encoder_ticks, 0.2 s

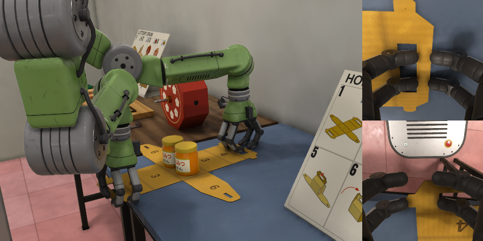R joints -55 -48 45 100 142 124 102, 173 -27 -1, -11 0 -99, -1 100 0, 25, tips 18 -23 129, 18 18 129, -18 25 130, -18 -26 130. L joints -18 27 13 51 36 -111 -126, 576 39 -3, 1 0 -100, 100 1 1, 11, tips 19 15 130, 18 -12 130, -18 -12 130, -18 15 130. Torso joints 727. Base. Camera -110 -845 439, 47 83 -29, 86 -51 -8
1419,1502,2554,3183,3661,3459,3210,25,18,-23,129,18,18,129,-18,25,130,-18,-26,130,1846,2355,2201,2624,2454,790,617,11,19,15,130,18,-12,130,-18,-12,130,-18,15,130,727,0,0,2048

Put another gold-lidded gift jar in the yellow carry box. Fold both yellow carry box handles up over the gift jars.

1422,1503,2555,3181,3661,3459,3207,24,18,-23,129,18,17,128,-18,19,128,-18,-20,129,1846,2360,2197,2619,2451,794,614,0,19,11,128,18,-5,126,-18,-5,126,-18,5,127,727,0,0,2048
